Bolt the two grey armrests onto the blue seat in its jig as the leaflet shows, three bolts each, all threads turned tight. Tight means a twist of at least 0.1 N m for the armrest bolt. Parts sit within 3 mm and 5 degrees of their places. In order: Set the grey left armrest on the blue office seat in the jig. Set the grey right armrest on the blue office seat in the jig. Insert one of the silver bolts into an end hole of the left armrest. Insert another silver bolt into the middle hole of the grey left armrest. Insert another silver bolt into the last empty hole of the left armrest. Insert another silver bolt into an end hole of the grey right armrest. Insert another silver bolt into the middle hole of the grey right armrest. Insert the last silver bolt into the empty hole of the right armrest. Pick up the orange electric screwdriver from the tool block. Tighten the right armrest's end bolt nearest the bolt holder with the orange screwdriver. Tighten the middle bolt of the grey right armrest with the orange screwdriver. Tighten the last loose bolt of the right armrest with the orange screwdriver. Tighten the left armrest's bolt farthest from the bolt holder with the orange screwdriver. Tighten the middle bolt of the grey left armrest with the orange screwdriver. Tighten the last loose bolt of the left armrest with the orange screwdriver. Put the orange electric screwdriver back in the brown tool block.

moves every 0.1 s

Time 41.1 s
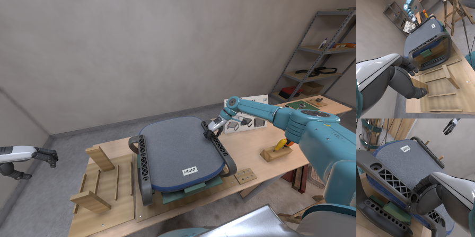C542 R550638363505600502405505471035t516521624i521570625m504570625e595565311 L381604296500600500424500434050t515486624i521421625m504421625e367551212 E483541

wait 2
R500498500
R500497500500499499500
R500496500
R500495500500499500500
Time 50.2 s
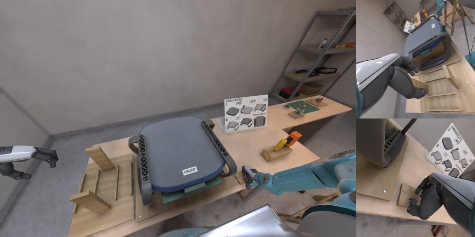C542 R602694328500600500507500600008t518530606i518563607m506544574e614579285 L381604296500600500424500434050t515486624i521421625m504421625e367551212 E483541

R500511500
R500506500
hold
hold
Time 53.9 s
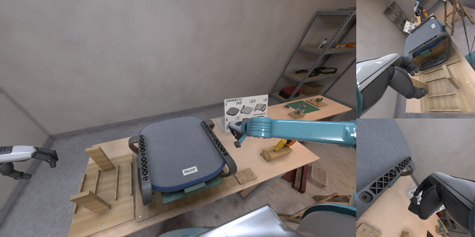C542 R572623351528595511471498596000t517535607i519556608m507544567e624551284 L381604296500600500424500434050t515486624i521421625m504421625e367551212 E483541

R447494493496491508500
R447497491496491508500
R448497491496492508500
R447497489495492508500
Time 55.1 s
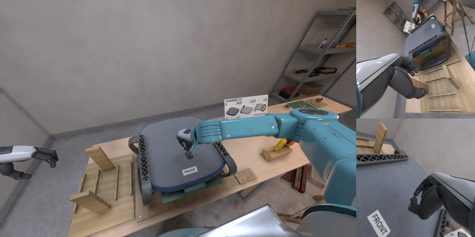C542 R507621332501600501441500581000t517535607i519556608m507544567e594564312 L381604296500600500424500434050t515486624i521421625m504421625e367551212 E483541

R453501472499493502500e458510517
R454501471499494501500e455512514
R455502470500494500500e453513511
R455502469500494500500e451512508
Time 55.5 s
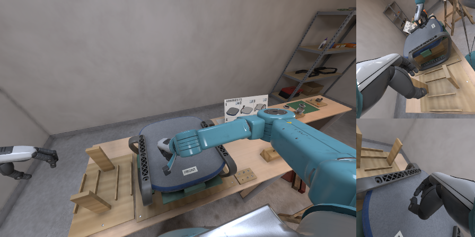C542 R485622317500600500432500574000t517535607i519556608m507544567e575569318 L381604296500600500424500434050t515486624i521421625m504421625e367551212 E483541

R455503468500494500500e450512505
R457506470500494500500e453512501
R462513473500494500500e458514496
R472519481500496501500e471514493
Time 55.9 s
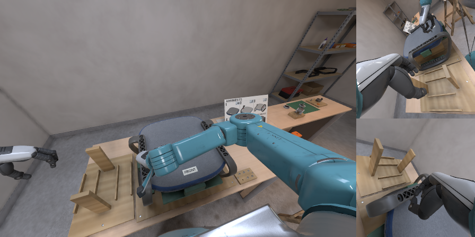C542 R468626305501600500426500568000t517535607i519556608m507544567e555575318 L381604296500600500424500434050t515486624i521421625m504421625e368551212 E483541

R486522491500498501500
R496518497
R500509499
hold
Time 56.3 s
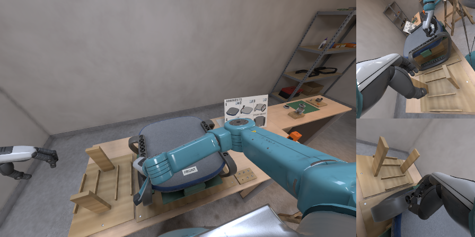C542 R465632303500600500426500567000t517535607i519556608m507544567e551579316 L381604296500600500424500434050t515486624i521421625m504421625e367551212 E483541

hold
hold
R500505501499500500500
R499510501498500500500
R499511500498500500500
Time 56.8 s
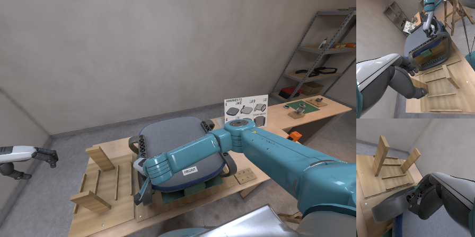C542 R465634304500600498426501567000t517535607i519556608m507544567e552580315 L381604296500600500424500434050t515486624i521421625m504421625e367551212 E483541

R500509500
R500508500
R500507500
R500504500
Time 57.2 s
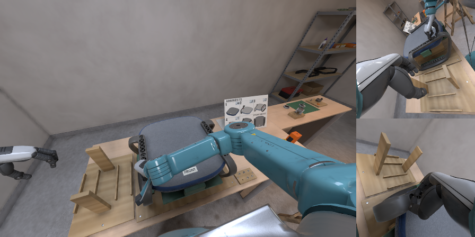C542 R465638303500600498426502567000t517535607i519556608m507544567e552582314 L381604296500600500424500434050t515486624i521421625m504421625e367551212 E483541

hold
hold
hold
Rt500501499i500499499
Rt500501500i500499500
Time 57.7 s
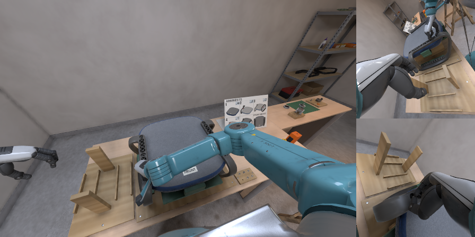C542 R465638303500600498426501567000t517535607i519556608m507544567e552582314 L381604296500600500424500434050t515486624i521421625m504421625e367551212 E483541

Rt500499500i500501500
Rt500498500i500502500
Rt500497500i500503500
Rt500498500i499505500m500500502
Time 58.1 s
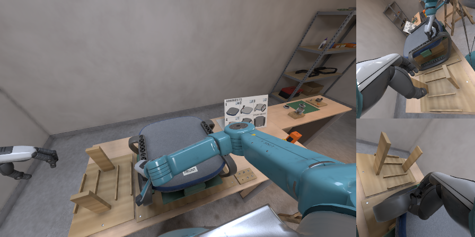C542 R465638303500600498426501567004t517533606i519558608m506544567e552582314 L381604296500600500424500434050t515486624i521421625m504421625e367551212 E483541

Rm500500505
Rm500500506
hold
hold
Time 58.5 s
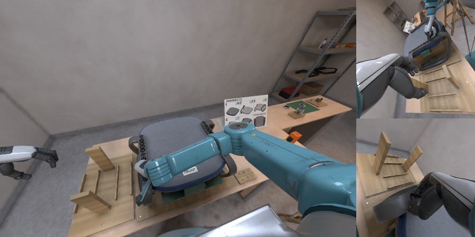C542 R465638304500600498426501567006t517532606i518562608m507544573e552582314 L381604296500600500424500434050t515486624i521421625m504421625e367551212 E483541

R500488500t500498500i500502500m500500502
R501476501
R509468507500501500500e507481510
R519468513500503500500
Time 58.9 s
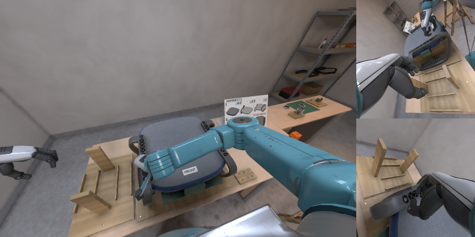C542 R467629305500600498426501567008t517531606i518563608m507544574e554577317 L381604296500600500424500434050t515486624i521421625m504421625e367551212 E483541

R531477522500505500500
R540489527500505499500
R544496530500506499500e547487499
R544497531501506500500e547487495
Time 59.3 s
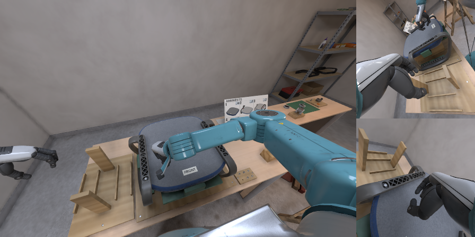C542 R484623317500600498433501574008t517530606i518564608m507544574e570571318 L381604296500600500424500434050t515486624i521421625m504421625e367551212 E483541

R544497530501506500500e546486492
R544497529501506499500
R545498528501506498500
R546498527501506498500
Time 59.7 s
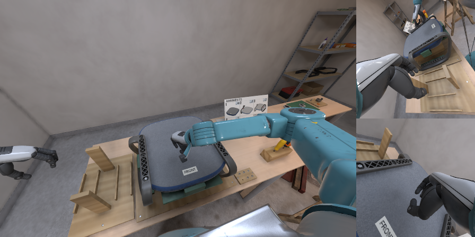C542 R503621330501600500439501579008t517530606i518564608m507544574e589565314 L381604296500600500424500434050t515486624i521421625m504421625e367551212 E483541

R547499525502507498500
R548499524502507497500
R549500521502507496500e530485481
R549500519503508495500e527485481
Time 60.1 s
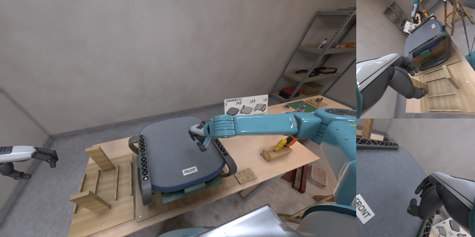C542 R524621340505600503448501585008t517530606i518564608m507544574e605560306 L381604296500600500424500434050t515486624i521421625m504421625e367551212 E483541

R549501517503508495500
R550502515503507494500
R551502514504508494500
R551502512504508493500
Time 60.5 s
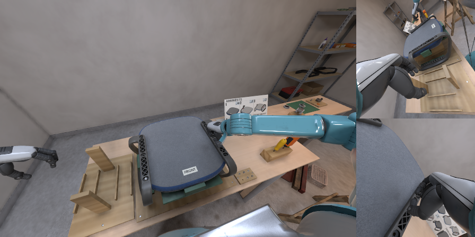C542 R546622347514599507458500591008t517530606i518564608m507544574e615556296 L381604296500600500424500434050t515486624i521421625m504421625e367551212 E483541

R551503510504508492500
R551503509504508492500
R551503509505508492500
R551504508505508492500
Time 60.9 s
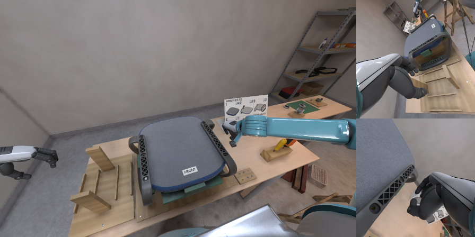C542 R569623351526596511469498595008t517530606i518564608m507544574e622552287 L381604296500600500424500434050t515486624i521421625m504421625e367551212 E483541

R551508505504509493500
R550512502503509495500
R548520497502509498500
R544527492501510501500
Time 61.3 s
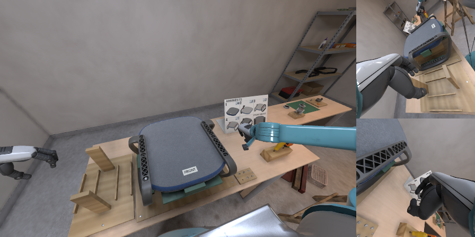C542 R590630351533594510482495598008t517530606i518564608m507544574e626549280 L381604296500600500424500434050t515486624i521421625m504421625e367551212 E483541

R537533486500509505500
R530538481499508509500
R524542477499508511500
R520543475498508512500
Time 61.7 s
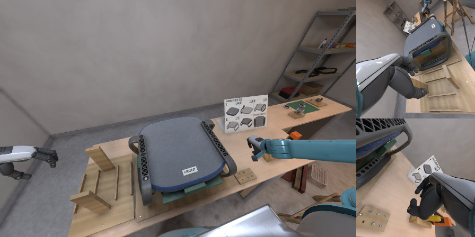C542 R602647343521598506495495600008t517530606i518564608m507544574e628549276 L381604296500600500424500434050t515486624i521421625m504421625e367551212 E483541

R518544476498507512500
R518544477498507512500
R516546479498506511500
R513548482498505509500
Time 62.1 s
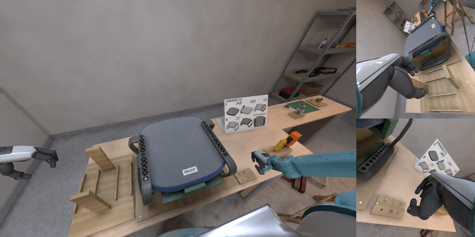C542 R609666333505600501504499600008t517530606i518564608m507544574e626554278 L381604296500600500424500434050t515486624i521421625m504421625e367551212 E483541

R508550487499504506500e486531517
R504548493500502504500
R501537499500501502500
R500527499
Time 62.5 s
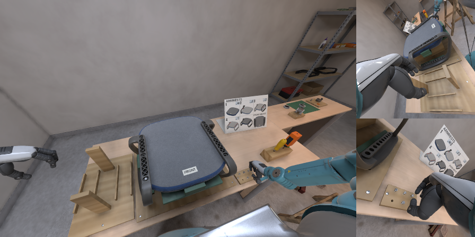C542 R611685330500600500507500600008t517530606i518564608m507544574e620568283 L381604296500600500424500434050t515486624i521421625m504421625e367551212 E483541

R500514500
hold
hold
hold
R500508500
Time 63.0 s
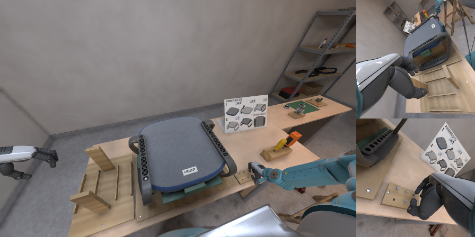C542 R611687330500600500507500600008t517530606i518564608m507544574e619571284 L381604296500600500424500434050t515486624i521421625m504421625e367551212 E483541

R499517501
R499521501
R499520500501500500500
R500516500
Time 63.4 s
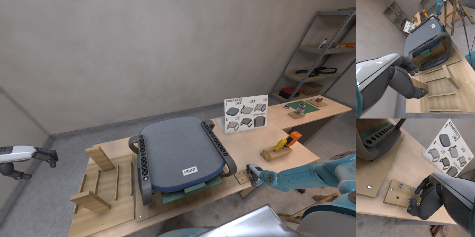C542 R610694330500600500507500600008t517530606i518564608m507544574e614579284 L381604296500600500424500434050t515486624i521421625m504421625e367551212 E483541

R500512500e494513496
R500507500e497508496
hold
hold
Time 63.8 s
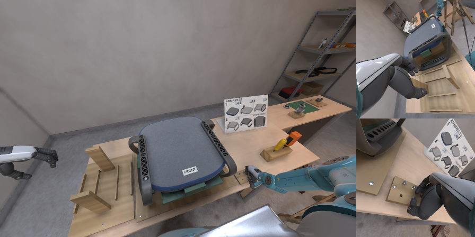C542 R610698330500600501507499600008t517530606i518564608m507544574e613583283 L381604296500600500424500434050t515486624i521421625m504421625e367551212 E483541

hold
Rt500505500i500495500
hold
Ri500495500
Ri501495500
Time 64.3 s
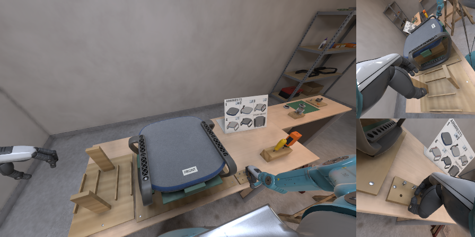C542 R610698330500600501507499600001t517535607i518558608m507544574e613583283 L381604296500600500424500434050t515486624i521421625m504421625e367551212 E483541

Rt500501500i501495500
Rt500502500i501495500
Rt500499499i500499499
Rt500501498i500498498m500500497
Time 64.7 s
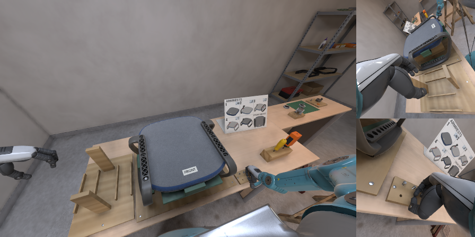C542 R610698330500600501507499600000t517535607i519556609m507544574e613583283 L381604296500600500424500434050t515486624i521421625m504421625e367551212 E483541

hold
Rt501504499i501497499m500500497
Rm500500497
Rm500500497
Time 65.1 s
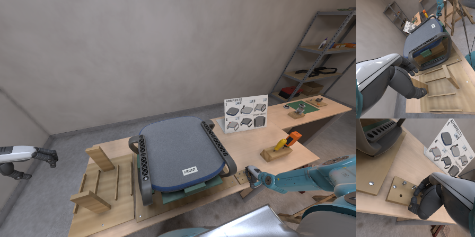C542 R610698330500600501507499600000t518535606i519556609m507544570e613583283 L381604296500600500424500434050t515486624i521421625m504421625e367551212 E483541

Ri500496498m500500497
R500494500m500500497
R500484500
R500471500
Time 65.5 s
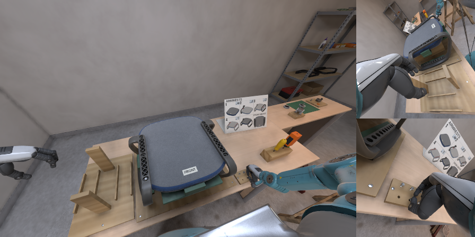C542 R610693330500600501507499600000t518535607i519555609m507544567e615579283 L381604296500600500424500434050t515486624i521421625m504421625e367551212 E483541

R500459500
R499451502500500499500
R498447504500499498500
R494447508500498496500
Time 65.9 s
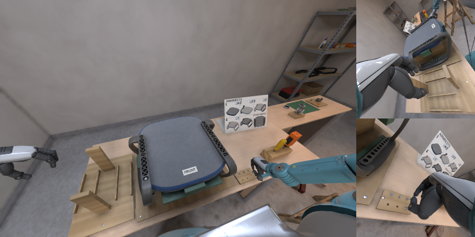C542 R610672331503600501507499600000t518535607i519555608m507544566e624562281 L381604296500600500424500434050t515486624i521421625m504421625e367551212 E483541

R489448514501496494500
R485450520502494491500
R483453523502493489500
R482455525502493487500
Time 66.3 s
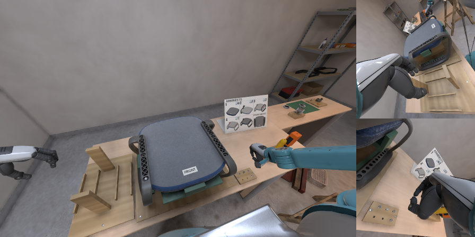C542 R604651340516599505498495600000t518535607i519555608m507544566e628551276 L381604296500600500424500434050t515486624i521421625m504421625e367551212 E483541

R481455525502492487500
R477457525501492488500
R473459524501491489500
R466463521500491492500
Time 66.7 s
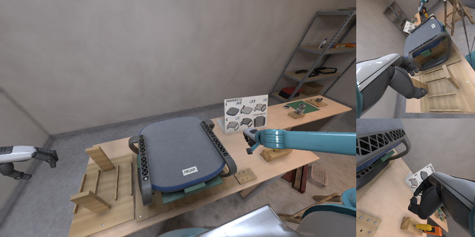C542 R593632351532594510485495599000t518535607i519555608m507544566e627549278 L381604296500600500424500434050t515486624i521421625m504421625e367551212 E483541

R458469516499491496500
R452477512499491500500
R449485508498491503500
R447491504497491505500e487507523
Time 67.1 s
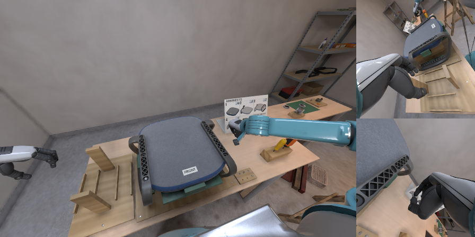C542 R576624355531594512474497596000t518535607i519555608m507544566e623553285 L381604296500600500424500434050t515486624i521421625m504421625e367551212 E483541

R446495501496491507500
R446496501495492508500
R446497500495492509500
R446497499496492508500
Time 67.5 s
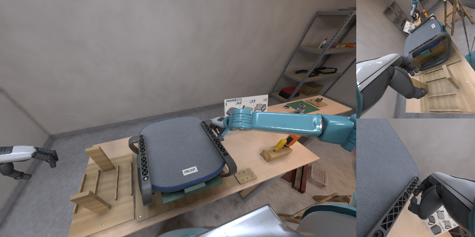C542 R549622355517598508461500592000t518535607i519555608m507544566e615556296 L381604296500600500424500434050t515486624i521421625m504421625e367551212 E483541

R446497498496492508500
R446498497496492507500
R446498496497492506500e473508523
R446499494497492505500e469508523
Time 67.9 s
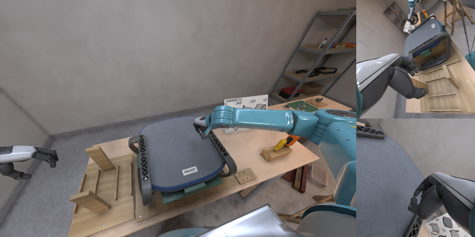C542 R525621353508600504450501587000t518535607i519555608m507544566e604561306 L381604296500600500424500434050t515486624i521421625m504421625e367551212 E483541

R445499493498492505500e468509521
R446500491498493505500e466510519
R446501489498493504500t499503498e463509518
R447501487499493503500
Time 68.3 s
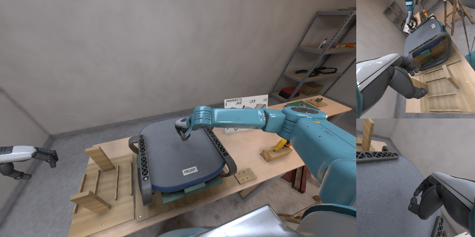C542 R504621349502600501442500581000t518535607i519555608m507544566e589565314 L381604296500600500424500434050t515486624i521421625m504421625e367551212 E483541

R447501486499493502500
R447502484499493501500
R447502483500493500500
R447502482501493500500e454505507
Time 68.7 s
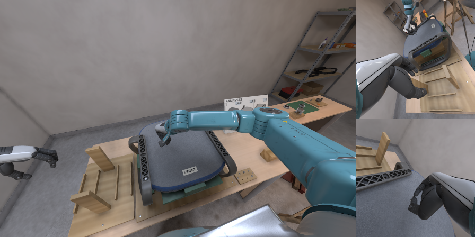C542 R479622341501600500433501574000t517534607i519555608m507544566e571569319 L381604296500600500424500434050t515486624i521421625m504421625e367551212 E483541

R447502482501494501500e453502505
R450505483500494501500e455504501
R455513485500494500500
R467519489500496500500
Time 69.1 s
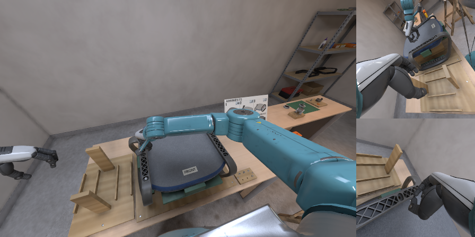C542 R458626334501600500427501568000t517534607i519555608m507544566e551571319 L381604296500600500424500434050t515486624i521421625m504421625e367551212 E483541

R484523494500498501500
R496519498
hold
R500502500
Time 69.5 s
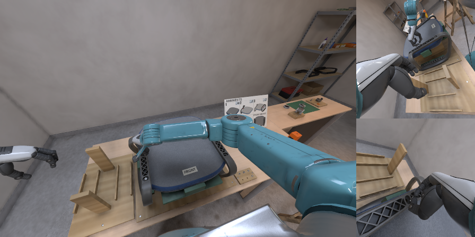C542 R456632333500600500426500567000t517534607i519555608m507544566e547575317 L381604296500600500424500434050t515486624i521421625m504421625e367551212 E483541

hold
hold
R500502500499500502500
R500504500498500504500
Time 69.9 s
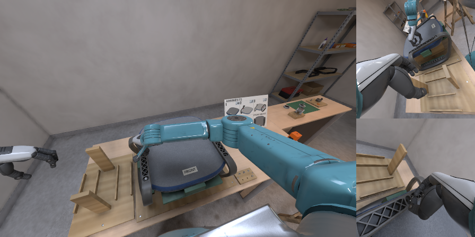C542 R456633333498600499426499567000t517534607i519555608m507544566e547576317 L381604296500600500424500434050t515486624i521421625m504421625e367551212 E483541

R500505499497500504500
R499505499497500504500
R499506500498500503500
R500508500499500502500
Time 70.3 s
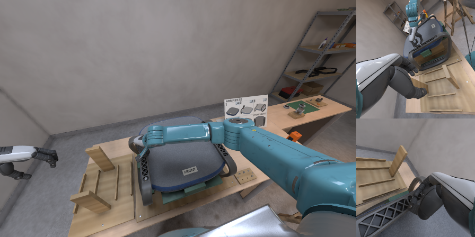C542 R455635333493600496426498567000t517534607i519555608m507544566e549578316 L381604296500600500424500434050t515486624i521421625m504421625e367551212 E483541

R501509500
R500508500
R500505500
hold
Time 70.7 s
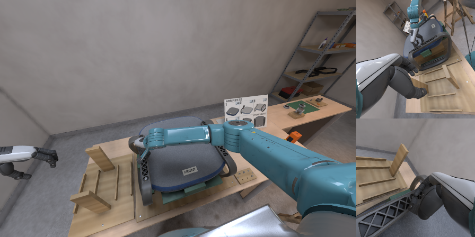C542 R455638332493600495426498567000t517534607i519555608m507544566e550580315 L381604296500600500424500434050t515486624i521421625m504421625e367551212 E483541

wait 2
Rt500502499i500498499
Rt500500501i500499500
Rt500499500i500501500
Rt500498500i500502500
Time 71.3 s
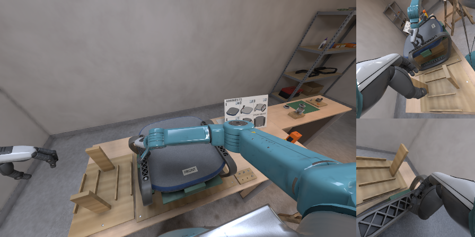C542 R455638332493600495426498567000t517534607i519555609m507544566e550580315 L381604296500600500424500434050t515486624i521421625m504421625e367551212 E483541

Rt500497500i500503500
Rt500497500i499506500m500500502
Rt500500499m500500505
Rm500500506
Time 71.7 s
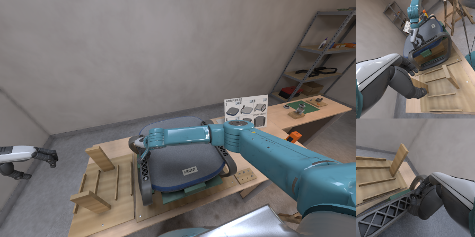C542 R455638333493600495426498567006t517532607i518561608m507543569e550580315 L381604296500600500424500434050t515486624i521421625m504421625e367551212 E483541

Rm500500502
Ri500499499m500500502
Ri500499499m499500502
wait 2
R500488500t501498501i500502500m500500501
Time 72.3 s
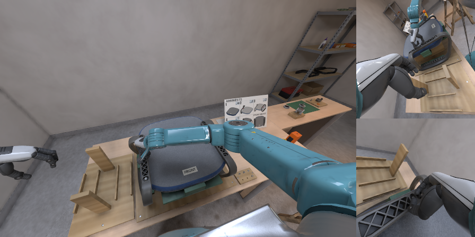C542 R455638332493600495426498567005t517533606i518561608m506543573e550580315 L381604296500600500424500434050t515486624i521421625m504421625e367551212 E483541

R501475501
R511467504500501499500t500498500e512481510
R524467508500503499500e522480510
R538478513500505499500e533485506
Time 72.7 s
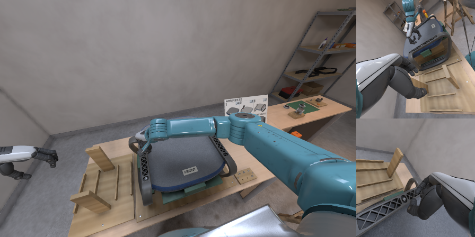C542 R460626334493600496428498569008t518531606i518563608m506543574e555573319 L381604296500600500424500434050t515486624i521421625m504421625e368551212 E483541

R547490516500506498500
R551496517500506498500
R551497517501506498500
R551497517501506497500
